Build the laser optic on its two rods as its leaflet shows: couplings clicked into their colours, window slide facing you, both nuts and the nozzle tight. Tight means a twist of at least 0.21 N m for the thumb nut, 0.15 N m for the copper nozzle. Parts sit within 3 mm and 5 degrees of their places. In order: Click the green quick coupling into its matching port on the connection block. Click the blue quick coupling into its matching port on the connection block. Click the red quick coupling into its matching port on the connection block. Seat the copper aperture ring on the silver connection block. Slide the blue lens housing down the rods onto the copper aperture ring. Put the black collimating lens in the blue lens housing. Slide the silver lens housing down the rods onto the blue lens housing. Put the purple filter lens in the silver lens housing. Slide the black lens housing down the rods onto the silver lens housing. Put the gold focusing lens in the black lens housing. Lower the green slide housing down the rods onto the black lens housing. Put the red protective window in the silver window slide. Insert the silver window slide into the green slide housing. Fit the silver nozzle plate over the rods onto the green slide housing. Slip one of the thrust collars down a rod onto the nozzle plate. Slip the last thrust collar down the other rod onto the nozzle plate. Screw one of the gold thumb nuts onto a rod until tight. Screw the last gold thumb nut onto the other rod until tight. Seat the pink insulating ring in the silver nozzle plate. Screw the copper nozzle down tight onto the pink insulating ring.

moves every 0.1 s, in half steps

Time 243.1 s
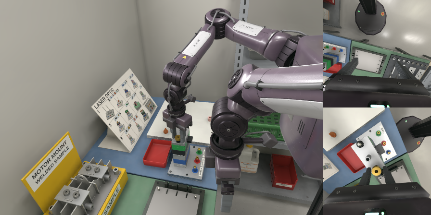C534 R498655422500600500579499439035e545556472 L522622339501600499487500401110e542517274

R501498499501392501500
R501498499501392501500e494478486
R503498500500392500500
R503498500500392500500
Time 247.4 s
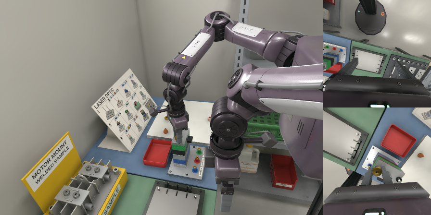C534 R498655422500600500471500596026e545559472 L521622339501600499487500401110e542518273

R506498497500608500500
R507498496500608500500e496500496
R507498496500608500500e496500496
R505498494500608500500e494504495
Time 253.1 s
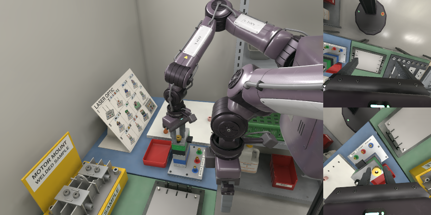C534 R498655422500600500424500435035e544547467 L522622339500600499487500401110e542518274

R503498500500500500465
hold
hold
hold
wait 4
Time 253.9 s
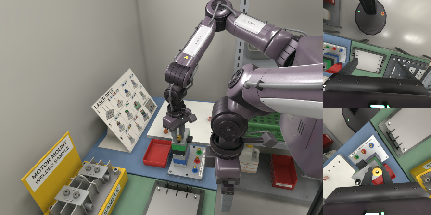C534 R498655422500600500424500435026e544547467 L522622339500600499487500401110e542518274

R501500499500546500500
R501500499500590500500
R501500499500606500500
R501500499500608500500e499518507
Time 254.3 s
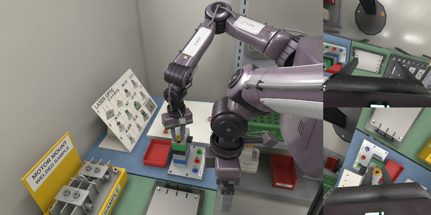C534 R498655422500600500401500483026e544551469 L522622339501600499487500401110e542518274

R501500499500608500500
R504500498500608500500
R504500498500606500500
R504500498500606500500
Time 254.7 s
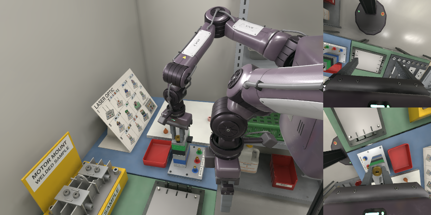C534 R498655422500600500420500560026e545555471 L521622339501600499487500401110e542518274

R504500498500608500500e499516504
R506500497500608500500
R506498497500606500500
R506498497500606500500
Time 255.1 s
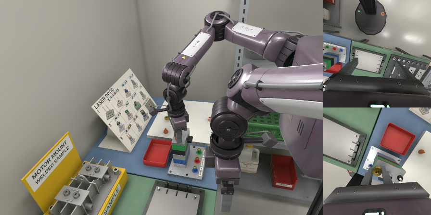C534 R498655422500600500489500599026e545559472 L521622339501600499487500401110e542518274

R507498496500606500500e497508500
R507498496500606500500e494492492
R505498494500606500500e496498496
R505498494500608500500e494506495
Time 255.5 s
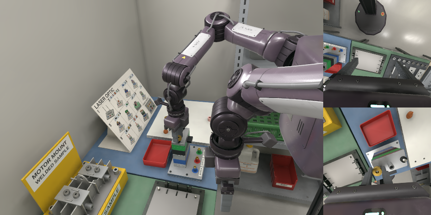C534 R498655423500600500565500576026e545560473 L522622339501600499487499401110e542517274

R505498494500608500500e493496490
R505498494500606500500e496500496
R504498493499606499500e494506495
R504498493499608499500e496498496
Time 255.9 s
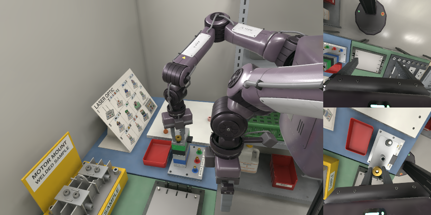C534 R498655423500600501600500506026e545560473 L522622339500600499487499401110e542518274

R504498493500608500500e494500495
R503498494500610500500e497508500
R503498497500612500500e497500497
R504500498500610500500e497498497
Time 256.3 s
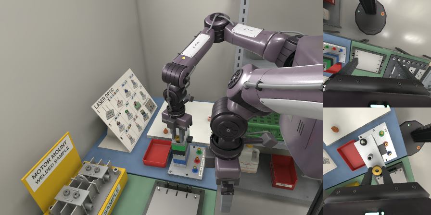C534 R498655422500600500573500432027e545560472 L521622338501600499487500401110e542518274

R506500497500608500500
R507500498499602499500e499498499
R507498496499564499500
R504498496500524500500
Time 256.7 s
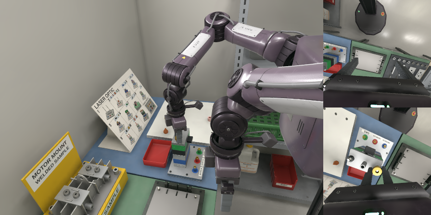C534 R498655422500600500515500401027e545559472 L522622339500600499487499401110e542518274

hold
hold
R501498496500524500500
R501498496500540500500e496500496
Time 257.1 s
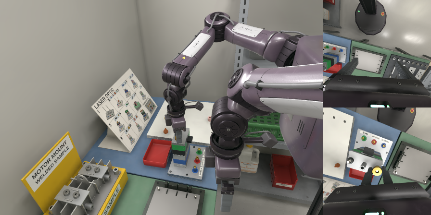C534 R498655422500600500507500400027e545560472 L522622339500600499487500401110e542518274

R504498496499530501500
hold
hold
R504498496499522499500
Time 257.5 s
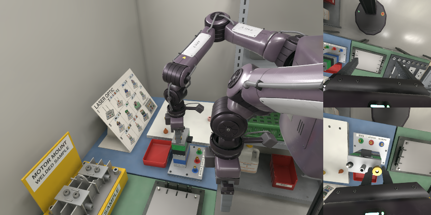C534 R498655422500600500494500400026e545559473 L522622339501600499487499401110e542518274

R504498496499538499500
R501498496500528500500
hold
hold
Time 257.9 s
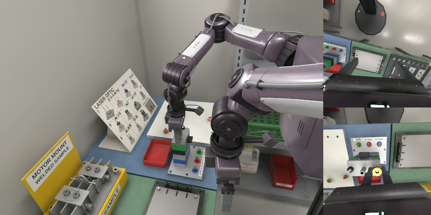C534 R498655422500600500476500403026e545560473 L522622339500600499487500401110e542518274

R501498496500502500510
R501498496500502500509
hold
hold
hold
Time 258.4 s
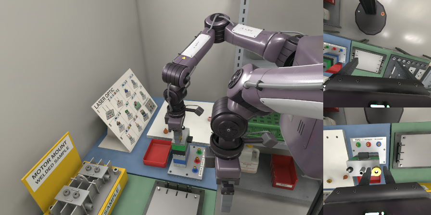C534 R498655422500600500475500403035e545561473 L522622339501600499487500401110e542518274

hold
hold
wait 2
R503482500
R501466501500498500505
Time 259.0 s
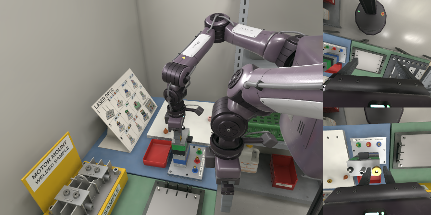C534 R498655422501600500475500403035e545560473 L522622339501600499487500401110e542518274

R500462508500492500500e507468498
R501470517500484500500e510462498
R498482528500474500500e513476504
R497494538500464500500
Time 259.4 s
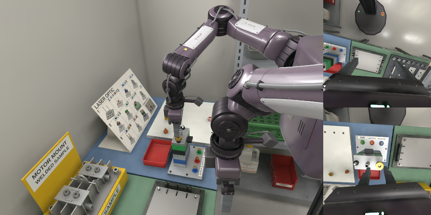C534 R498648425500600500484500401038e548554474 L522622339500600500487500401110e542518274

R493498548500456500500
R493500557500450500500
R495502558500448500500
R493502557500446500500
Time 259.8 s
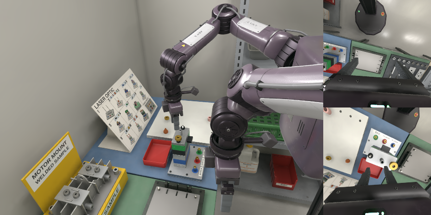C534 R496648438501600500523499403040e553554478 L522622339501600499487500401110e542518274

R493504554501446501500
R496508554501446501500
R495512553500446500500
R493516554500446500500
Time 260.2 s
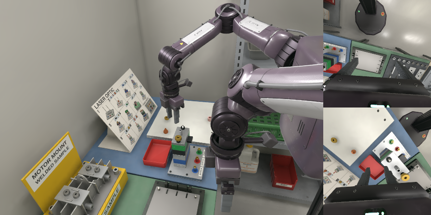C534 R494650450500600500560499420040e557554480 L522622339500600499487500401110e542518274

R495520553501446501500
R495522550501446501500
R495524550500446500500e500522506
R495526550500446500500e499530507
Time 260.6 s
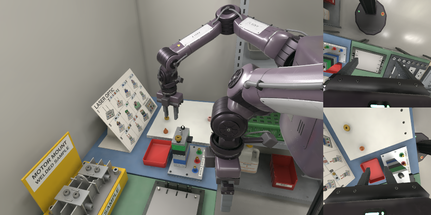C534 R492655461500600500587499451040e558557482 L522622339500600499487500401110e542518274

R495528550501448501500e496530504
R495528550501448501500e497522503
R496528548501446501500e494522500
R496526548500446500500e493522499
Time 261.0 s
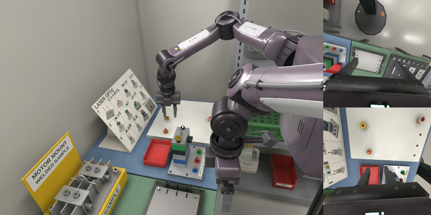C534 R491662473500600500599500489040e558562483 L522622339501600499487499401110e542518274

R496526548500446500500e493522499
R493528548501446501500e490522496
R493528548501446501500e487526496
R495526547500446500500e483524492 Le493498504
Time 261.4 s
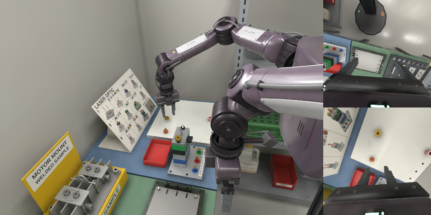C534 R489668483500600500597500525040e557568483 L522622339500600499487500401110e542517274

R496526548500446500500e481518491
R496528548501446501500e481522488
R493524548501446501500e477524484
R496526548500446500500e471530481
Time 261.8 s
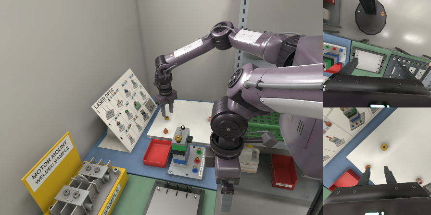C534 R488675495500600500576500565040e554572481 L522622339500600500487500401110e542518273

R495528550501446501500e470530480
R495528547501448501500e469536474
R496522543500452500500
R497520535500460500500
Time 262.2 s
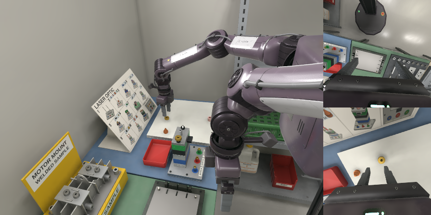C534 R486681506501600500545500589040e548579476 L522622339500600499487499401110e542518273

R498512526501470501500
R500506514501480501500e484528479
R503502506
hold
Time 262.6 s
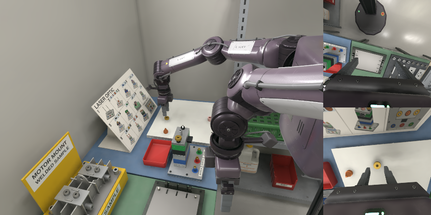C534 R485684510500600500530500595040e544583472 L522622339500600499487500401110e542518273

hold
hold
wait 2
R505494494
hold
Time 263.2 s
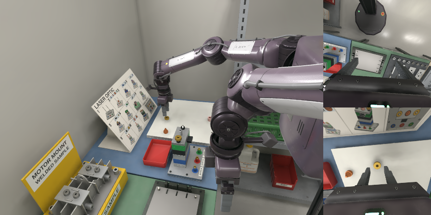C534 R485684510500600500530500595040e545583473 L522622339500600499487499401110e542518273

hold
hold
R506510497
R506524497
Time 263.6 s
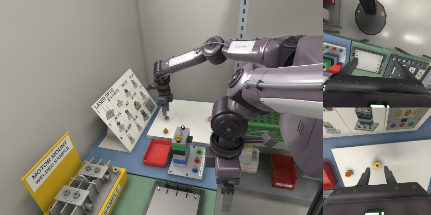C534 R486684510500600500531500595040e545583472 L522622339500600499487499401110e542518273

R504534498
R504536498
R504530496
R504522496
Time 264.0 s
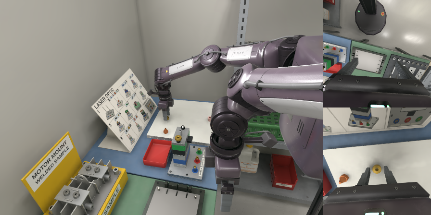C534 R486692510500600500531500595040e542590468 L522622339501600499487499401110e542518273

hold
R504500496
hold
R504498496500500500460
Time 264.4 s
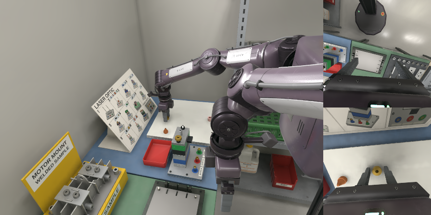C534 R486694511500600500531500595040e541592466 L522622339500600499487499401110e542518273

hold
hold
hold
hold
hold
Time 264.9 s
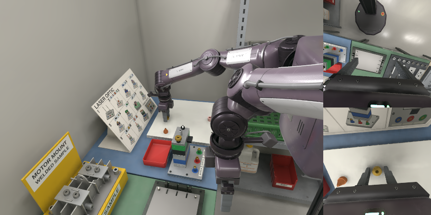C534 R485694511500600500531500595040e541593466 L522622339500600499487499401110e542518273

hold
hold
hold
hold
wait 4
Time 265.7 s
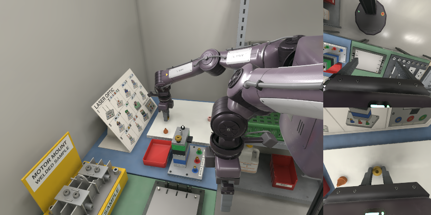C534 R486694511500600500531500595026e541593466 L522622339500600499487499401110e542518273

R507494496
hold
hold
hold
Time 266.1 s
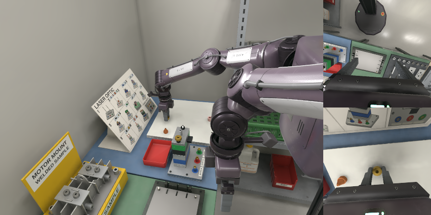C534 R486694511500600500531500595026e541592466 L522622339500600499487499401110e542518273

R504480496
R505460494
R507444493500498500500
R509438487500494500500
